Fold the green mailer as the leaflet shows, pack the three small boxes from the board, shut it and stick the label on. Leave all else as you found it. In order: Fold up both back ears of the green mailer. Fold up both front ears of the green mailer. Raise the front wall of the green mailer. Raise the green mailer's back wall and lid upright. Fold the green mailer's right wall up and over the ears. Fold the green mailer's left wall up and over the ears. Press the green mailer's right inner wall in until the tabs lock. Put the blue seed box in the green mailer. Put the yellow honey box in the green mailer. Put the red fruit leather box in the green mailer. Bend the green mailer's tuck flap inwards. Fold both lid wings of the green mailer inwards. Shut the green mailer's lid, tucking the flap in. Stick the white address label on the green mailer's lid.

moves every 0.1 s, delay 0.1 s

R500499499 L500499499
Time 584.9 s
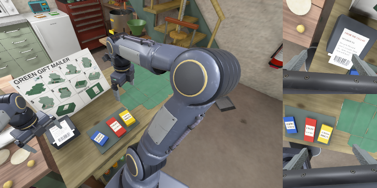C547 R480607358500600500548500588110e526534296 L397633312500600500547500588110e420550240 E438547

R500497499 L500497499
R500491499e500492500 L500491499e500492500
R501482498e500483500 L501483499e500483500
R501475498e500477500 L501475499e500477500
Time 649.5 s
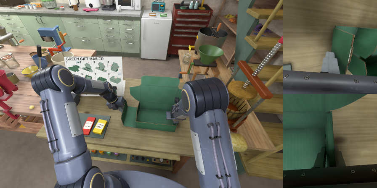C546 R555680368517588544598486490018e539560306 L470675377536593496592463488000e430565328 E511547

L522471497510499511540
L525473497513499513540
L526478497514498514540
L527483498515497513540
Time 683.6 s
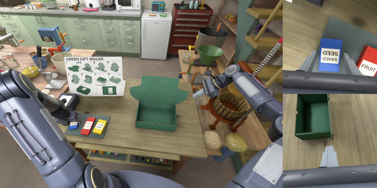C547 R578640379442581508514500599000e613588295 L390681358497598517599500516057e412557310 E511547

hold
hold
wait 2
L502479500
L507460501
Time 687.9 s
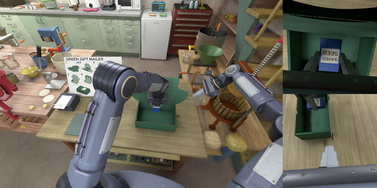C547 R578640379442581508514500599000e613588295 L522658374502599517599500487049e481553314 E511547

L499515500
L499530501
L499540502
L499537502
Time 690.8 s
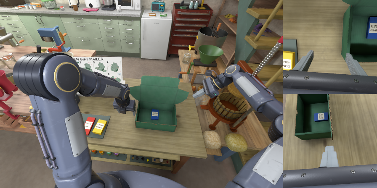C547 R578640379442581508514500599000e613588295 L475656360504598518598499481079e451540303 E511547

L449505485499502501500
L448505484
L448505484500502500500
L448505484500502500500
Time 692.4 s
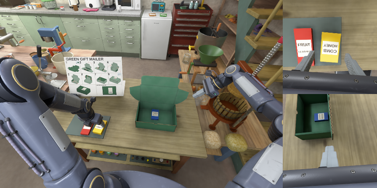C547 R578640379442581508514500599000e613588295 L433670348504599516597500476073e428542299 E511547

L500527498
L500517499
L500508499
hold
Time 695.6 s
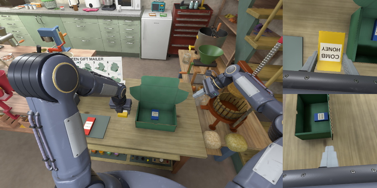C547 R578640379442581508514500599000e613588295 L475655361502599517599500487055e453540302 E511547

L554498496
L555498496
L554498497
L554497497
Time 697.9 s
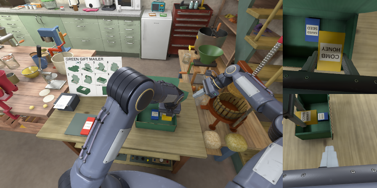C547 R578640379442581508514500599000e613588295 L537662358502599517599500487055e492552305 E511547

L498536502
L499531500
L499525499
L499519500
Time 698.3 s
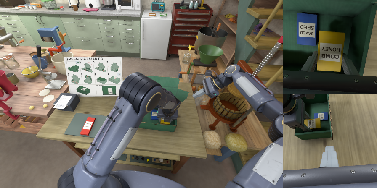C547 R578640379442581508514500599000e612588295 L536676359502599517599500487055e498560310 E511547

L499517500501500500508
L499510499
L499503499
hold
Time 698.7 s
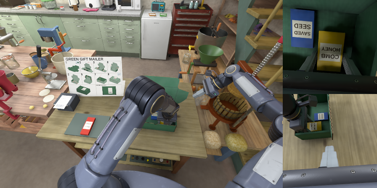C547 R578640379442581508514500599000e612588295 L536682359502598518599500487063e501564312 E511547

hold
hold
L499479498
L499457497
L500445497
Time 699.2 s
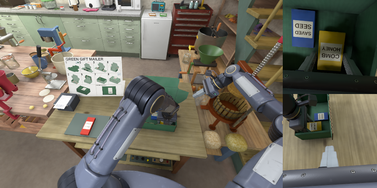C547 R578640379442581508514500599000e612588295 L536680359502598517599500487063e500563311 E511547

L497448498500500500509
L490452497
L479458496
L464475495
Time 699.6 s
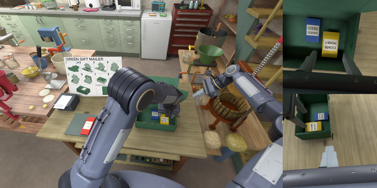C547 R578640379442581508514500599000e612588295 L535659358502598518599500487063e491551304 E511547

L453493494
L447502494
L447504495
L446504494
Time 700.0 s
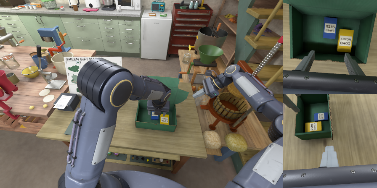C547 R578640379442581508514500599000e613588295 L516653356502598518599500487072e475542301 E511547

L446504494
L447503494
L447503494
L446503494
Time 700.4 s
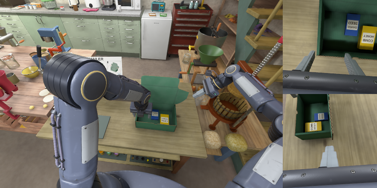C547 R578640379442581508514500599000e613588295 L497655354502598518599500487072e465539300 E511547

L446503494
L447503494
L446504494
L447504494
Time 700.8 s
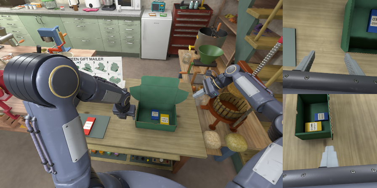C547 R578640379442581508514500599000e613588295 L475656352502598518599500487072e452537298 E511547

L448504494
L448503494
L448503494
L446503495
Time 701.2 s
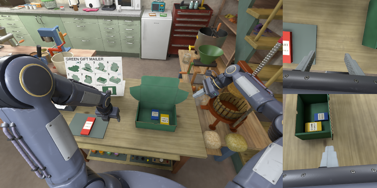C547 R578640379442581508514500599000e613588295 L454658350503598518599500487072e440537295 E511547

L447504495
L447504494
L448503494
L449503494
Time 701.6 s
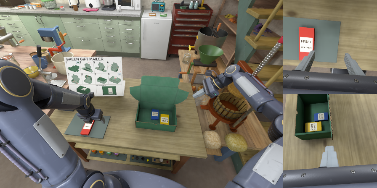C547 R578640379442581508514500599000e613588295 L432660349502598518599500487072e430539292 E511547

L451503495
L468502496
L488500498
L499499499
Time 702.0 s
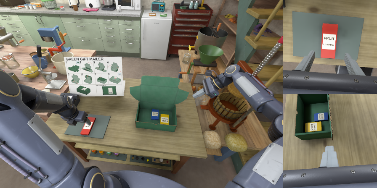C547 R578640379442581508514500599000e613588295 L414661347502598518599500487072e424540291 E511547

hold
L500500499500499500500
hold
L500509499500500500497
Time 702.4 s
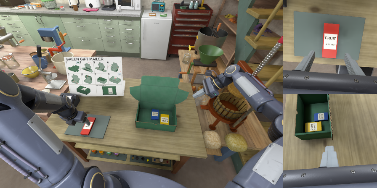C547 R578640379442581508514500599000e613588295 L413661347502598518599500487072e424540291 E511547

L500526499499500500500
L500539498
L500540499
L500532499500500500493
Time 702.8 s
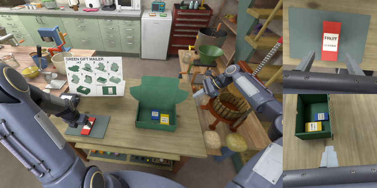C547 R578640379442581508514500599000e613588295 L413670347502599516599500488072e422545299 E511547

L500522499
L500513499
hold
hold
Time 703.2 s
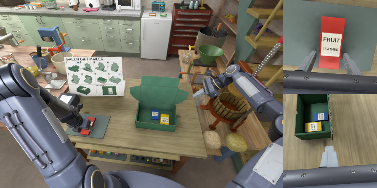C547 R578640379442581508514500599000e613588295 L413681347502599516599500488065e419551307 E511547

hold
L500499499500500500483
hold
hold
hold
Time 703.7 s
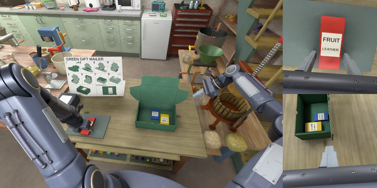C547 R578640379442581508514500599000e613588295 L413681347502599516599500488062e419551307 E511547

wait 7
L501500499
hold
hold
L502479500
L507459501
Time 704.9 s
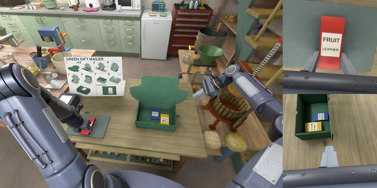C547 R578640379442581508514500599000e613588295 L413681346502599516599500488051e419551307 E511547

R500499498 L521456507501500500500
L535468512
L544478518
L547482519
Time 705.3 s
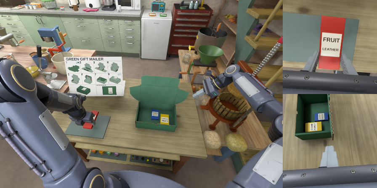C547 R578640379442581508514500599000e613588295 L424665350502599517599500487051e427542298 E511547

L548485518
L548485517
L550486516
L550488514
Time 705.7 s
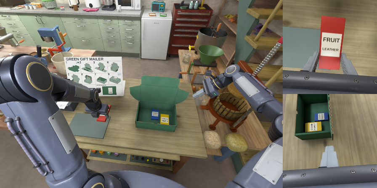C547 R578640379442581508514500599000e613588295 L443659358502599516599500488051e437540299 E511547

L552490511
L552492508e531500506
L553494504
L552495501
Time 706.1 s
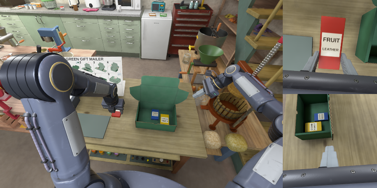C547 R578640379442581508514500599000e613588295 L465655362502599516599500488051e448539301 E511547

L553496499
L554497499
L553499499
L552500500
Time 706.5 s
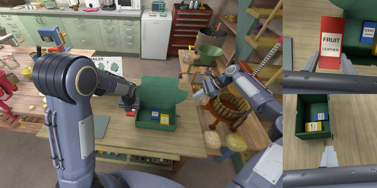C547 R578640379442581508514500599000e613588295 L487654362502599516599500488051e461540302 E511547

L548507500
L540512499
L524510499
L509503499
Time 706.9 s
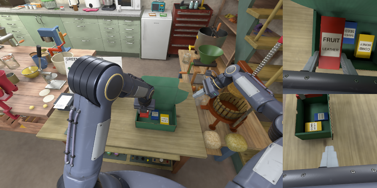C547 R578640379442581508514500599000e613588295 L505658362502599516599500487051e474544304 E511547

hold
hold
hold
hold
L498499500
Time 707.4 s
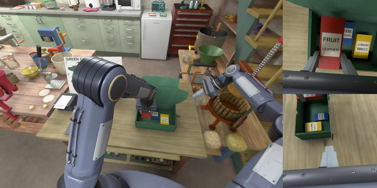C547 R578640379442581508514500599000e613588295 L506658362502599517599500487051e476545305 E511547

L497499500
hold
hold
hold
L499514500
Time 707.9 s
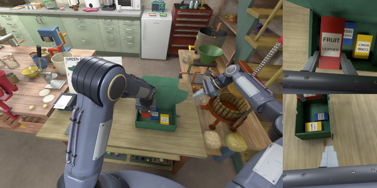C547 R578640379442581508514500599000e613588295 L506658362502599517599500487051e476545305 E511547

L500530501
L500540502
L500537502
L499531500
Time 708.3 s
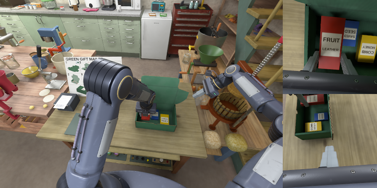C547 R578640379442581508514500599000e613588295 L506668363502599516599500488051e480549310 E511547

L499524500
L499520499
L499517499500501500508
L499510499
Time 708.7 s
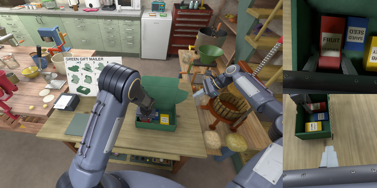C547 R578640379442581508514500599000e613588295 L506681363502599517599500487051e485557317 E511547

hold
hold
hold
hold
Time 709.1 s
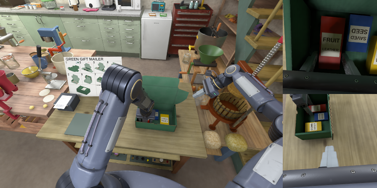C547 R578640379442581508514500599000e613588295 L506683363502599516599500487059e485558317 E511547

L499478499
L499456498
L499443497501499500500
L499445497500499500460
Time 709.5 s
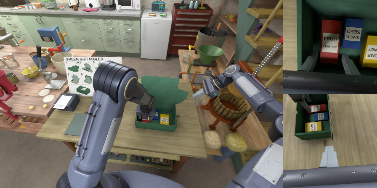C547 R578640379442581508514500599000e613588295 L506671363502599517599500487059e482553313 E511547

L500445499500502501460
L502446501500506501460
L505448504501511502500
L507449508502515503460
